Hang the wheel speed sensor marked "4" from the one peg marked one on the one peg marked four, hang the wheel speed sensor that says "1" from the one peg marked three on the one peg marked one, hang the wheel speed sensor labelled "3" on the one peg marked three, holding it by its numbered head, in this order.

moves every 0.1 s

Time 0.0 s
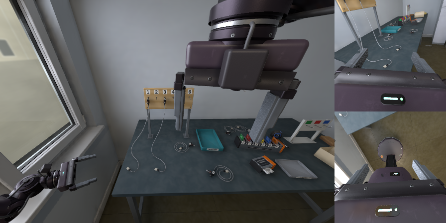C529 R520531287500600499597500476110e571487230 L413626337586514548544524414110e375554263

R501500498 L501499499
B502497502
B507490506
B513481512
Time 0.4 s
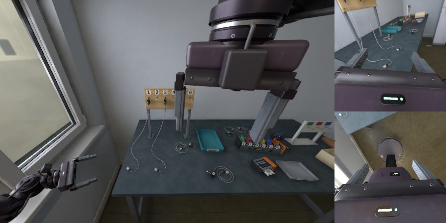C529 R521531287501600500597499476110e572487230 L414627337586514548544524414110e376554264

B520472518
B526463524
B530457528
B534452531
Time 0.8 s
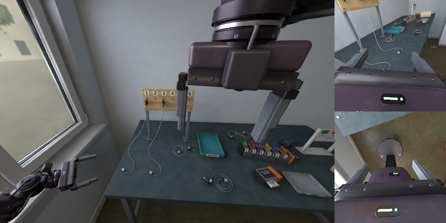C529 R521531287500600499597500476110e569487228 L414626337586515548544524414110e373553264

B536450532
B537449533
B536449533
B535452532
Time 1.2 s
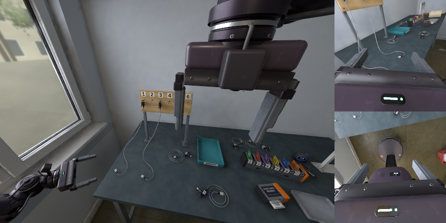C529 R520531287500600499597499476110e571487230 L413626337586515548544524414110e375554263

B532456529
B527461525
B522468521
B516477516
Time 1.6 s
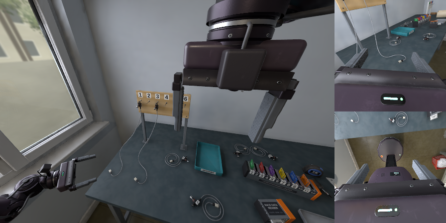C529 R520531286500600499597500476110e568487229 L412626337586515548544524414110e373554263

B510486509
hold
hold
hold
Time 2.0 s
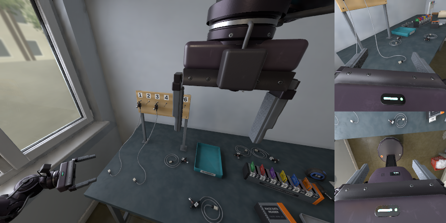C529 R520531286500600499597500476110e570487229 L412626336586515548544524414110e375554263

hold
hold
hold
hold
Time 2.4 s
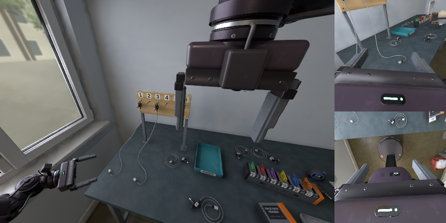C529 R521531287500600499597500476110e571487230 L413626337586515548544524414110e375554263

hold
hold
hold
L499501510497501498460
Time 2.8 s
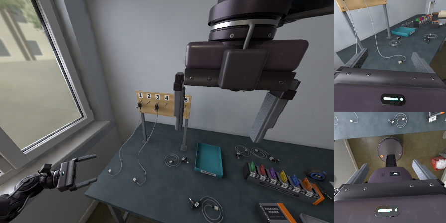C529 R520531287500600499597499476110e571487230 L413627337587515548544523413110e375554264

L497502523494503497460
L494504534492504496460
L493506543489504495500
L494504548487503496460
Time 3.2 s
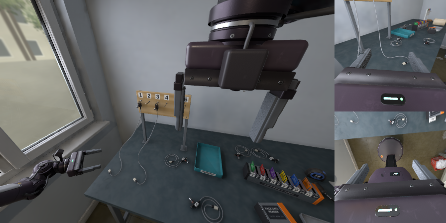C529 R520531287500600499597500476110e571487230 L410629352590514541540509409093e376569266

L496500548487502497460
L501494543489500499463
L506490539490498502500
L507487536490496504500
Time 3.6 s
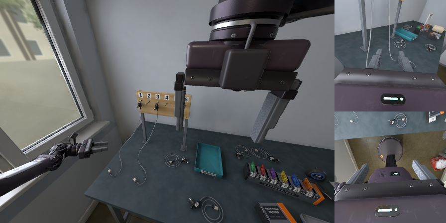C529 R521531286500600499597499476110e571487229 L410627372591519537539492408042e381576275

L510484533490494505500
L511481532490493506500
L515475531491491507500e503483512
L521468531491489509500
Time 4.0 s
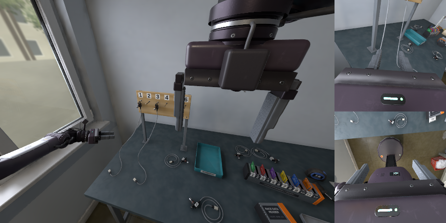C529 R520531286500600499597499476110e571487229 L415619387585531542549482415042e383568281

L525465527491488511500
L526463524492487511500
L525464519493485510500
L525463516494485510500
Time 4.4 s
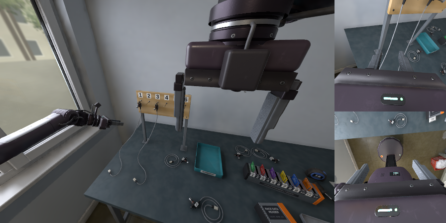C529 R520531286500600499597499476110e570487229 L427602400567551554570481431042e383561283

L525463513495485510500
L526462512496485510500
L525462510496485510500
L526462509496484509500
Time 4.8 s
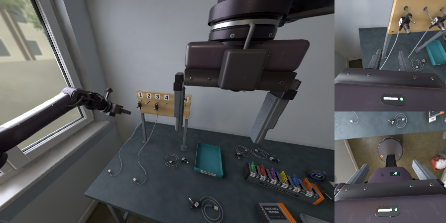C529 R520531286500600499597499476110e571487229 L438586405545563563586489451042e387555288

L526462507497484509500
L525463505497484509500
L521467503498486507500e527475521
L517474502499490506500
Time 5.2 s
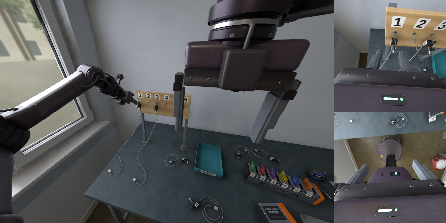C529 R520531286500600499597499476110e570487229 L447572408524569568595497470042e397545297

L510484500499494504500
L504494499
hold
hold
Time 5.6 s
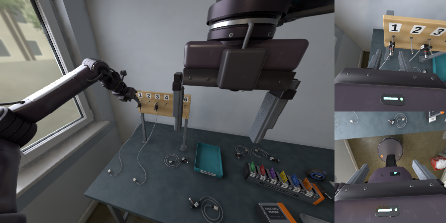C529 R520531286500600499597499476110e570487229 L449568408518571568597500475042e401542300

hold
hold
hold
L503498497
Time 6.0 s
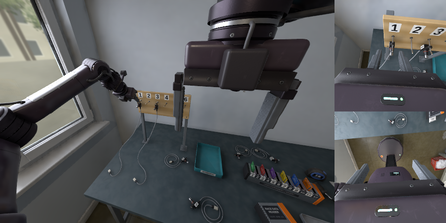C529 R520531286500600499597499476110e570487229 L449568408518571568597500475042e401542300

hold
hold
L504506505500500500492
L507514512
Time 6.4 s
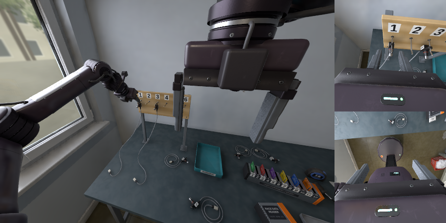C529 R520531286500600499597499476110e570487229 L450569409518571568597500475042e402542301

L508519516500499500500
L508519517
L508518515
L506515512
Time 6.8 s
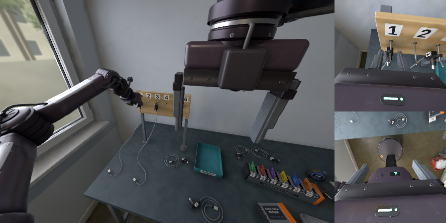C529 R520531286500600499597499476110e570487229 L454579418517571568597500475034e407544305

L504511509
L503509506
L502505503
hold
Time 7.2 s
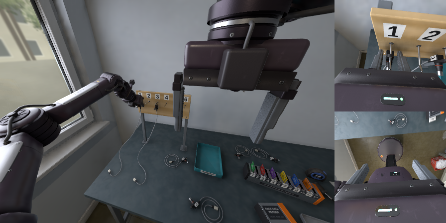C529 R520531286500600499597499476110e570487229 L455583421517571568597500475034e410546307

hold
L500499498500500500466
hold
hold
hold
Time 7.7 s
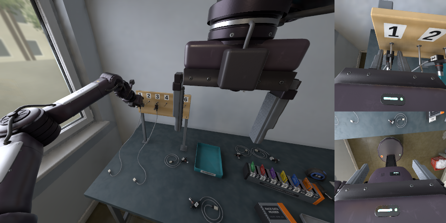C529 R520531286500600499597499476110e570487229 L454583421517571568597500475034e410546307

hold
hold
hold
hold
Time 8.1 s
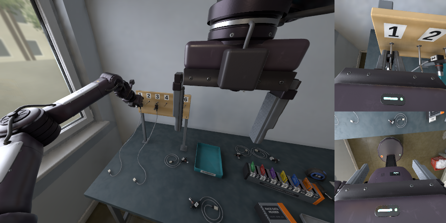C529 R520531286500600499597499476110e570487229 L454583421517571568597500476017e410546307

hold
hold
L500498498
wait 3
L500498494498500501500
L499498489496500501500
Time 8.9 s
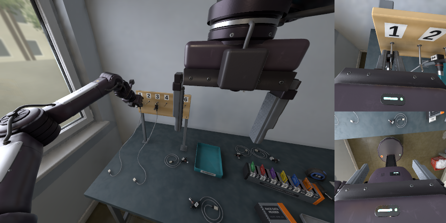C529 R520531286500600499597499476110e570487229 L454583420517572567597500475017e410545307

L499499488491500502500
L498500489486500504500
L499501489484500505500
L499500489484500505500
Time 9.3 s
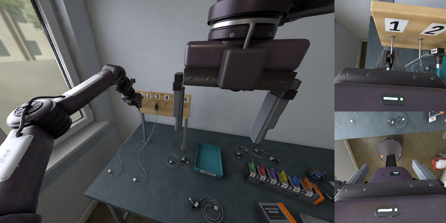C529 R520531286500600499597499476110e570487229 L453583416514584553597500475017e420540311

L499498488487500504500
L498495487491499502500e537488504
L497493487495500501500e517490499
L497493487
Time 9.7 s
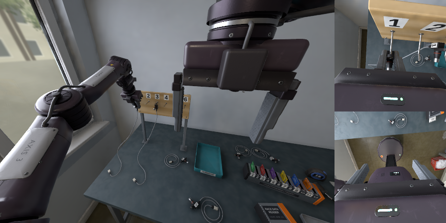C529 R520531286500600499597499476110e569487229 L452582412510591540597500476017e434534312

L498494485
L500494484e484494495
L508494482e486489492
L520493480e491488493
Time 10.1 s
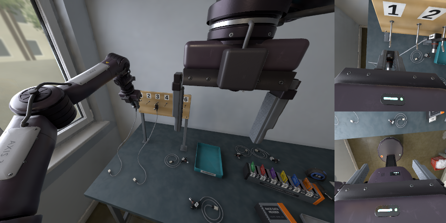C529 R520531286501600499597499476110e570487229 L453579406510591539597500475017e425531309

L534495481e503487496
L545498484e516485498
L549499486e523485500
L549499486e524490502
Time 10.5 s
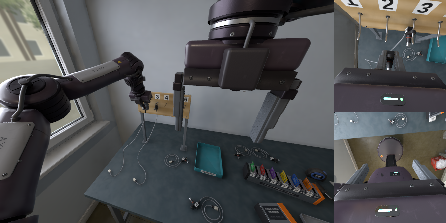C529 R520531286500600499597499476110e570487229 L470578399510591539597500475017e428524307

L548499486500500500500e526495504
L545500487
L537501491
L527501497
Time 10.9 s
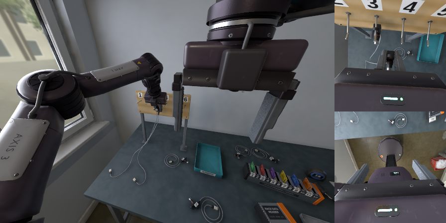C529 R520531286500600499597499476110e570487229 L489579395510591539597500475017e438523308

L518503504
L510505509
L504503506
L501501501
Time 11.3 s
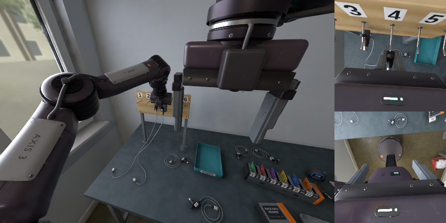C529 R520531286500600499597499476110e569487229 L495580398510592539597500475017e445524309

hold
hold
hold
hold
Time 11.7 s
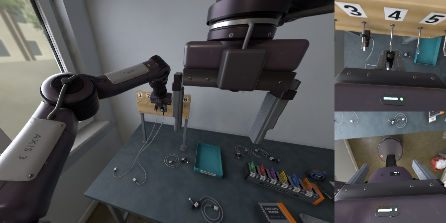C529 R520531286500600499597499476110e570487229 L495581398510591539597500475017e445524310

hold
hold
L499499498
L499499498
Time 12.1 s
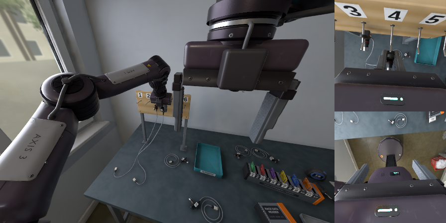C529 R520531286500600499597500476110e570487229 L495581398510591539597500475017e445524310

hold
hold
hold
hold
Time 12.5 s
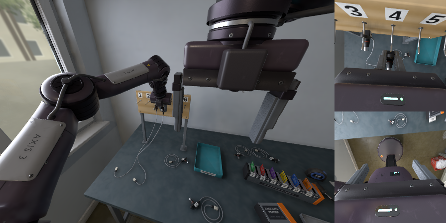C529 R520531286500600499597499476110e570487229 L494581398510591539597500475017e445524310

hold
hold
hold
L501501501
L502502504500499500500
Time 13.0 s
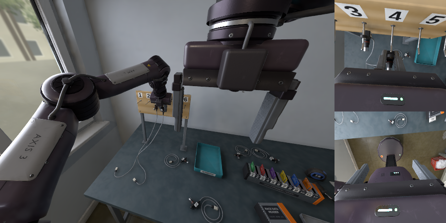C529 R520531286500600499597499476110e570487229 L494581398510591539597500475017e446525310

L502503505501499500500
L502503506502500500500
L502503506504500499500
L502502507506500498500
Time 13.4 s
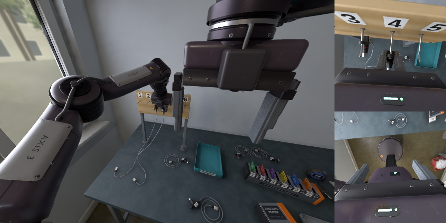C529 R520531286500600499597500476110e569487229 L495583402510590542597500476017e447526310

L501501507511500497500
L502500508516500496500
L502497508517500495500
L503497507515500496500
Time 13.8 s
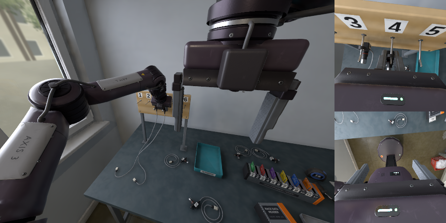C529 R520531286500600499597500476110e570487229 L496583406515579560597500476017e435528310

L504498507512500497500
L503498507508500498500
L502499504504500499500
L501499500
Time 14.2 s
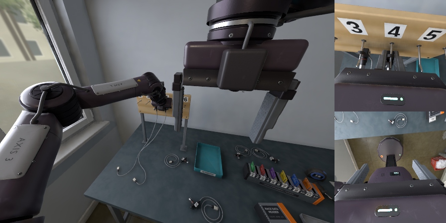C529 R520531286500600499597500476110e570487229 L497583409517570569597500476017e431530310

hold
hold
hold
hold
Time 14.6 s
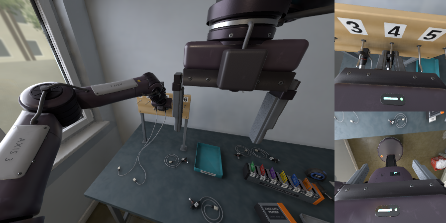C529 R520531286500600499597499476110e570487229 L497583409517570569597500476017e431530310

hold
hold
L500499498500500500517
hold
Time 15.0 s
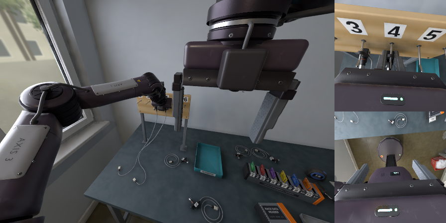C529 R520531286500600499597499476110e570487229 L497583409517570569597500476017e431530310

hold
hold
L501499499
hold
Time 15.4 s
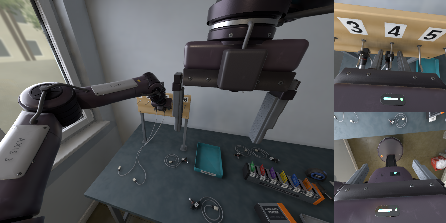C529 R520531286500600499597499476110e570487229 L497583409517570569597500476034e431530310

L500498497
L499492493
L498485488
L497481484
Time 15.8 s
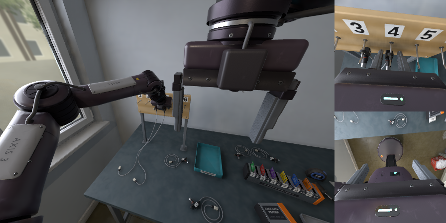C529 R520531286500600499597499476110e570487229 L497579407517570569597500476034e429528309

L494479481
L489476479e487488489
L483477483
L474489496
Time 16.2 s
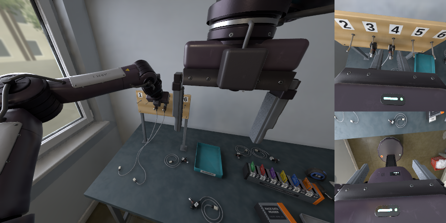C529 R520531286500600499597500476110e570487229 L492570400517570570597500476034e422523304

L469501506499501500500
L474505509
L483503507
L493501502
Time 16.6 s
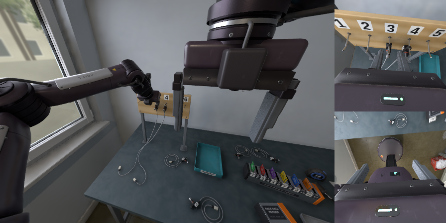C529 R520531286500600499597499476110e570487229 L481571403518571569597499475034e416526302

L500499498500500501500
hold
L501498498
hold
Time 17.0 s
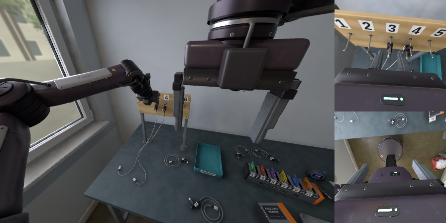C529 R520531286500600499597500476110e570487229 L480571403517571568597500475034e416526303

hold
L500499499
hold
hold
